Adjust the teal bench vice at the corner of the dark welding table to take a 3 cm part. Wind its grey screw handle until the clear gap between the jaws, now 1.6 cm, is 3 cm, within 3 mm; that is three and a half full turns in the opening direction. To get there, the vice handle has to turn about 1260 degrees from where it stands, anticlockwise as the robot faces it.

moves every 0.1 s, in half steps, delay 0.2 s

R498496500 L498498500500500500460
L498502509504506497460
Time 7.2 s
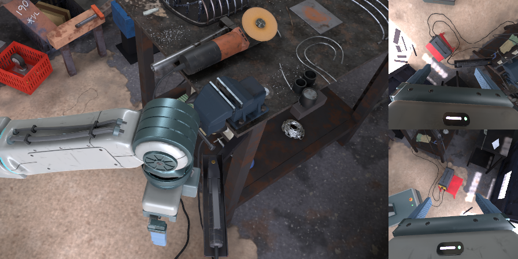C556 R479647190531583546589492454110e380636184 L499648311500600500516500599110e415627324

L500508518509514494460
L499518537518524490460
L500528551528536488460
R496498503 L499534566536544488460
L499538576543552491460
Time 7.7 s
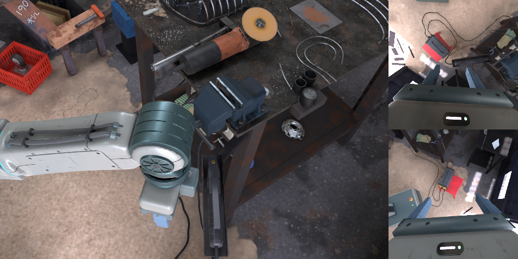C556 R479647190531583547589492454110e380636184 L499650314503600506524493597054e414628325

L499538582546556495476
L495538585549558500500
L495536583551558502500
L492534581552558504500
R498496500 L492532579552556506500
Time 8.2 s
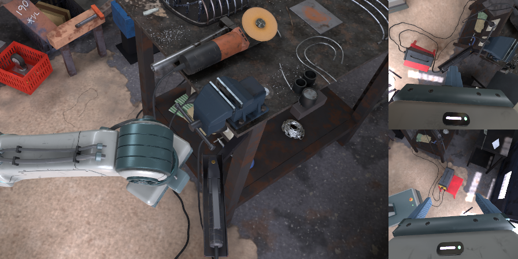C556 R479647190531583546589492454110e380636184 L499659330515594532556466575000e407636326

L490528578553556507500
L490526578553554507500
L489524576553554509500
L491522573555554509500
L490522571555554509500
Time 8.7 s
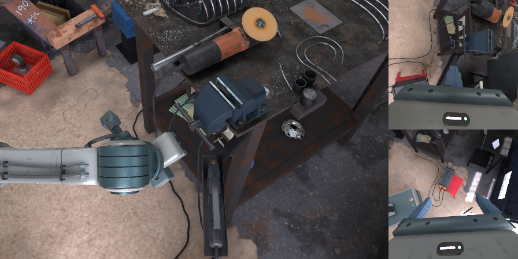C556 R479647190531583547589492454110e380636184 L498665345529579555580449532000e397645328

L490520569555554511500
L489520566555552511500
L489518564555552511500
L489518564555552511500
L488516562556550513500
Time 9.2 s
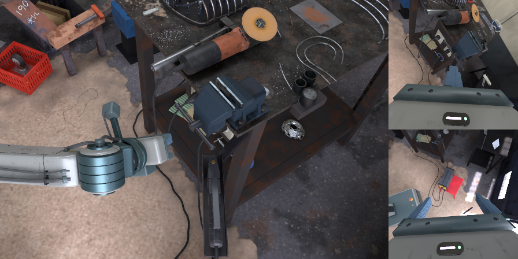C556 R479647190531583547589492454110e380636184 L496670359547558567586453480000e383653335

L488516560556550513500
L487516556554548513500
L486516552550546512500
L489512543543540511500
L491510535537532509500
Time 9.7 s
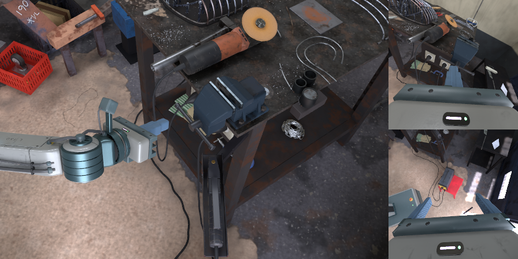C556 R479647190531583547589492454110e380636184 L494674371566537565574477437000e369659346

L493506526530526508500
L493506518522518506500
L495502513515512503500
L496500509509508502500
hold
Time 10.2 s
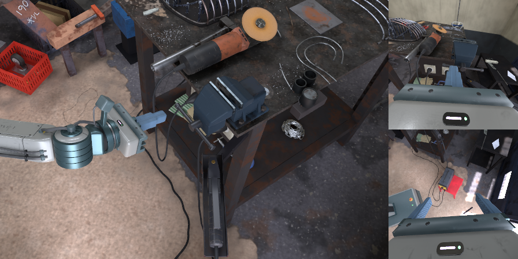C556 R479647190531583546589492454110e380636184 L493676378577527558560497420000e361659357

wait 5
L496496501
hold
hold
hold
L514502509
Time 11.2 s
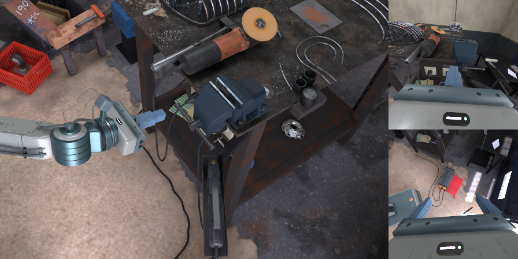C556 R479647190531583546589492454110e380636184 L493676379578526556558500419000e359659359

L533506520502500498500
L552508532
L561508540
L560506541
L550502537
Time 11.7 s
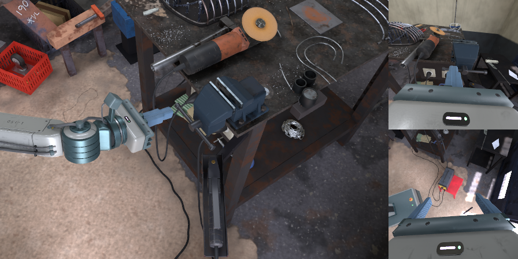C556 R479647190531583546589492454110e380636184 L498678382579525557558500419000e364658359

L535504530
L519508525
L503520522
L493532518
L492550512
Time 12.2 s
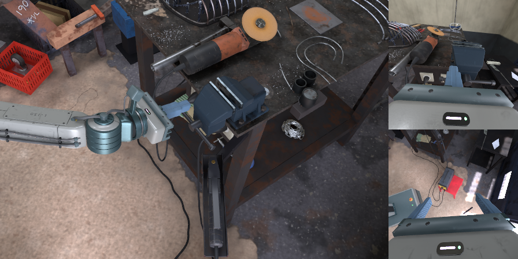C556 R479647190531583546589492454110e380636184 L507680389579525557558500419000e373654361

R498498500 L495564505
L506576489
L518582468
L533572444
L544550428
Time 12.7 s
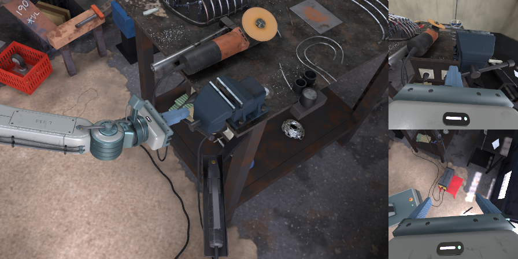C556 R478647190531583546589492454110e380636184 L507691390579525557558500419000e375654360

L552516418
L554484417
L548450427
L537424443
L520402469
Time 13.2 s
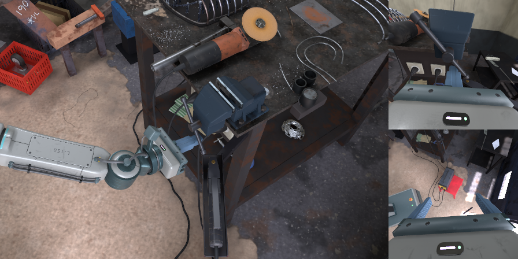C556 R479647190531583546589492454110e380636184 L516698376578525557559500419000e388650347

L501394494
L480400522500502500500
L465412546
L448440566
L441468578
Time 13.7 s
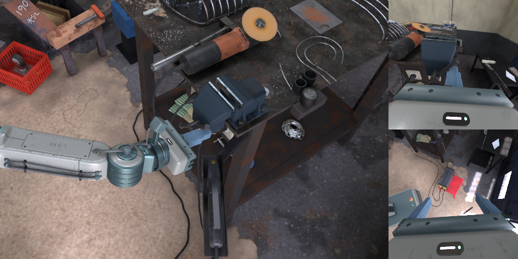C556 R479647190531583547589492454110e380636184 L519680372578526556558500419000e387651346

L439504580
L444534575
L457564558
L469586537
L489596508
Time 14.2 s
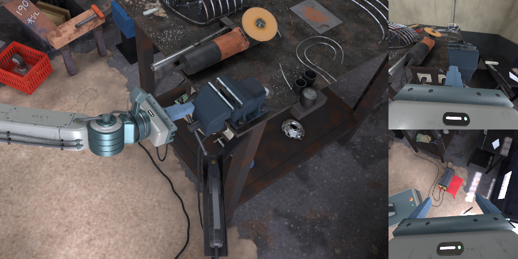C556 R479647190531583546589492454110e380636184 L508678387579525556558500418000e375654359

L509596482
L527582454
L541562432
L551528420
L554496415
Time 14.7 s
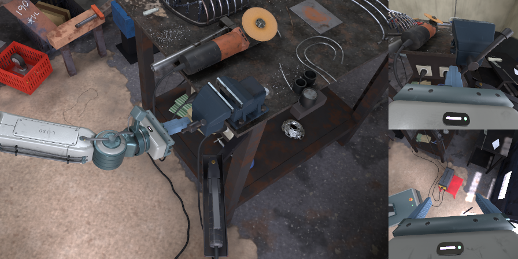C556 R479647190531583546589492454110e380636184 L508697386579525556558500419000e378654356

L549460422
L542432434
L526408460
L509398484
L487398515
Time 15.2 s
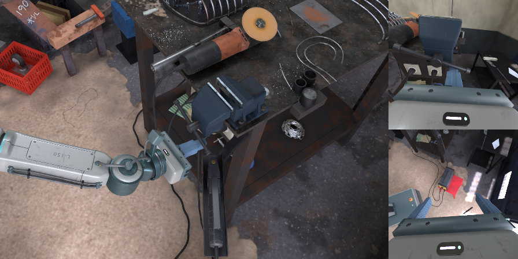C556 R479647190531583546589492454110e380636184 L518693371579525556558500419000e389650345

L469408539
L453430561
L444458575
L439492580
L442522577
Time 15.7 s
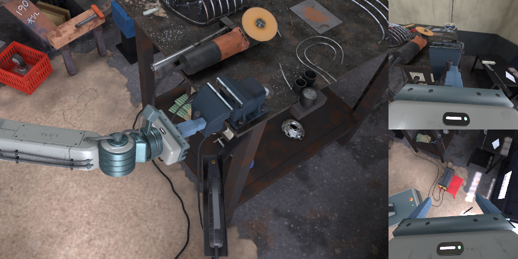C556 R479647190531583547589492454110e380636184 L515676376579526556558500419000e382653350

L452542563
L466548544
L479538525
hold
hold
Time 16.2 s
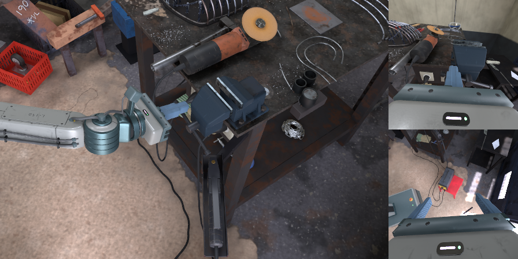C556 R479647190531583546589492454110e380636184 L505681389579525556558500418000e372655361

hold
hold
hold
hold
L496520501
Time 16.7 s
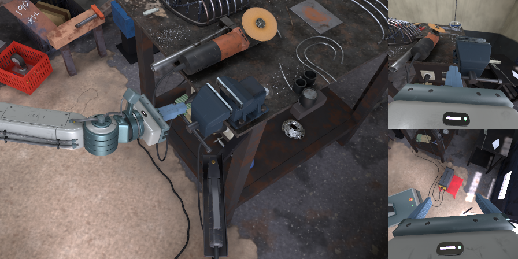C556 R479647190531583546589492454110e380636184 L505684390579525556558500419000e372655362

L496542499498500502500
L504568489
L515578474
L531574451
L543558434500500500500
L553526420
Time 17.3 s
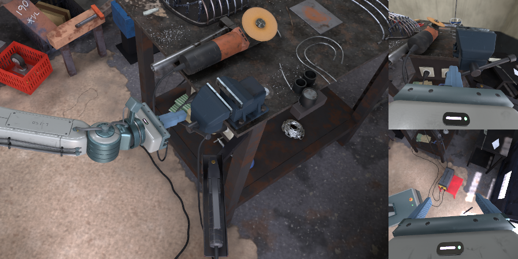C556 R478647190531583546589492454110e380636184 L505692389579526556558500419000e374655359

L554494415
L549458422
L540430437
L525408462
L507398486
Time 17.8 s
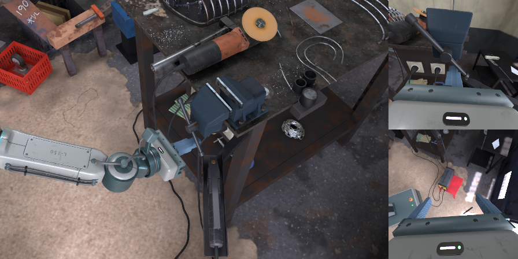C556 R479647190531583546589492454110e380636184 L515698374578526556558500419000e387651346

L487398515
L469408539
L453430561
L442458575
L439494580
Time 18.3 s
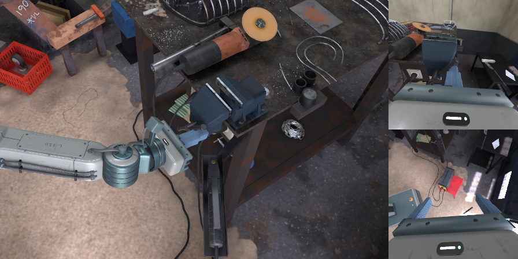C556 R479647190531583547589492454110e380636184 L517680371578527556558500419000e384653347

L442526577
L452558563
L464580544
L483594518
L502598489
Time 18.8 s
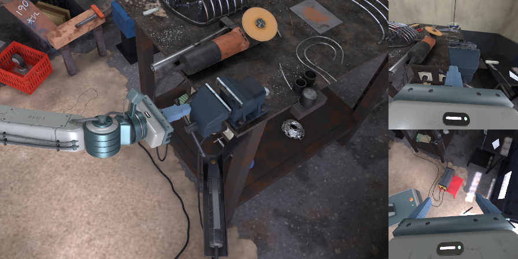C556 R479647190531583546589492454110e380636184 L506679386579526556558500418000e373655360

L521588463
L537568441
L549538422
L554508415
L549480422
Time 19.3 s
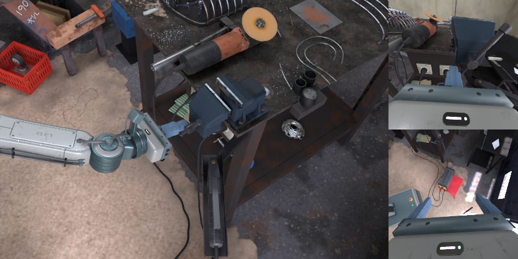C556 R479647190531583546589492454110e380636184 L507697385578526556558500419000e378654354

L540462437
L528454457
L519454472
L509464486
L502474491
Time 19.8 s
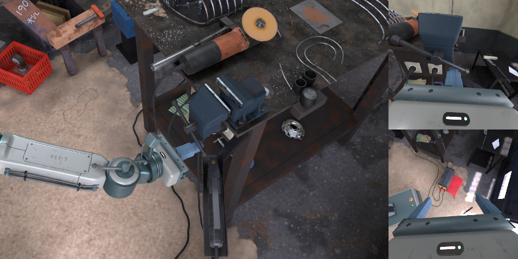C556 R479647190531583546589492454110e380636184 L516696370578526556558500419000e387651344

L492488491
L479498488
L460502476
L444500465500500500540
L430486457496500503540
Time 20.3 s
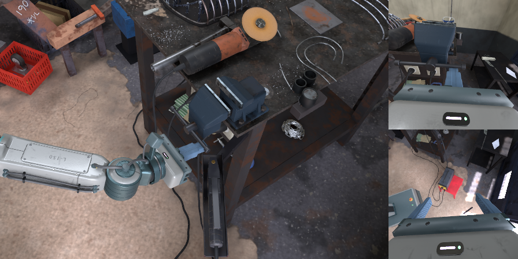C556 R479647190531583546589492454110e380636184 L517691368579526556558500419000e386651343

L424468459495500507540
L426444468493500507540
L434428475495500507540
L444420487495500507540
L456422493497500505540
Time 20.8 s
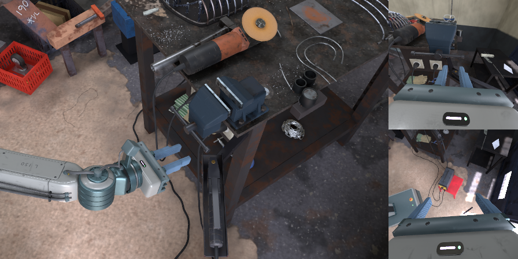C556 R479647190531583547589492454110e380636184 L504688360578530556558500419039e372658340

L467434499497500505533
L478450501
L486468501
hold
hold
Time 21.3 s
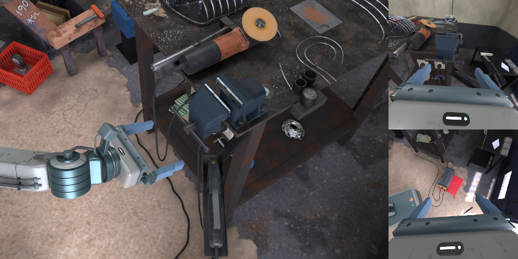C556 R479647190531583546589492454110e380636184 L495674358576534554558500419110e364661341

hold
hold
hold
hold
hold
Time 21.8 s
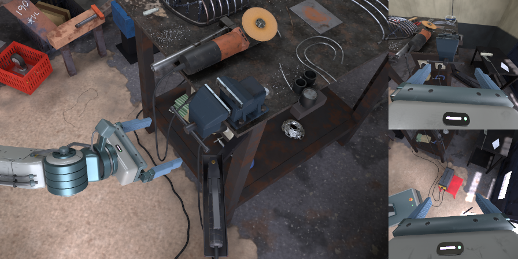C556 R479647190531583546589492454110e380636184 L495673358576535555558500419110e363661342

hold
hold
hold
hold
hold
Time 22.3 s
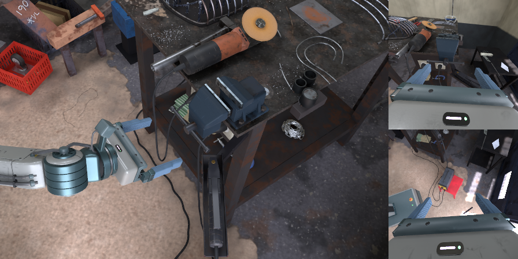C556 R479647190531583546589492454110e380636184 L495673358576535555558500419110e363661342

done
